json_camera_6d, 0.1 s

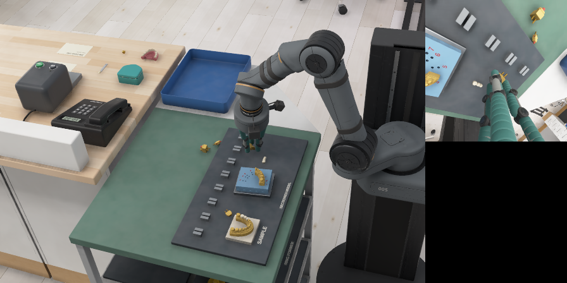R 122 13 1777, 7 54 84, -90 -32 29, 22. Base. Camera 1255, -9 -74 -66
{"arm": {"position": [0.122, 0.013, 1.777], "rotation": [-0.425, 0.776, -0.466, -0.902, -0.323, 0.286], "gripper": 0.022}, "base": [0.000, 0.000, 0.000]}

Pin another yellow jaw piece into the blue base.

{"arm": {"position": [0.120, 0.004, 1.779], "rotation": [-0.519, 0.680, -0.518, -0.854, -0.385, 0.350], "gripper": 0.017}, "base": [0.000, 0.000, 0.000]}
